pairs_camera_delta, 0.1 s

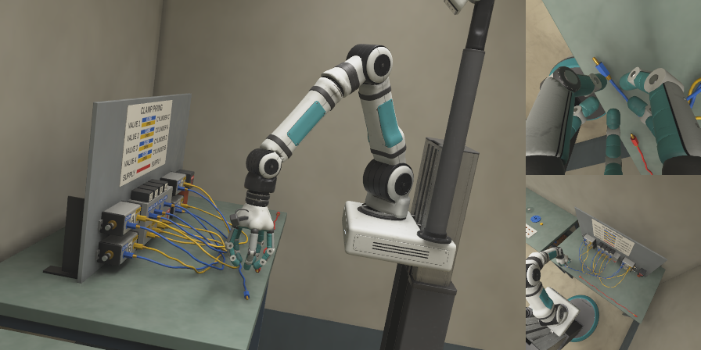R -42 218 1382, -17 98 12, -13 -14 98, 36, tips 0 -26 147, 24 -8 147, 16 21 147, -15 21 147, -25 -8 147. Base. Camera 565, 15 -97 -19

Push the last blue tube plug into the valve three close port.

position x=+9 y=+20 z=-2 rotation rx=+1.0 ry=-0.9 rz=-1.9 grip=+1 thumb thumb_x=+0 thumb_y=+0 thumb_z=+0 index index_x=+0 index_y=+0 index_z=+0 middle middle_x=+0 middle_y=+0 middle_z=+0 ring ring_x=+0 ring_y=+0 ring_z=+0 little little_x=-1 little_y=+0 little_z=+0
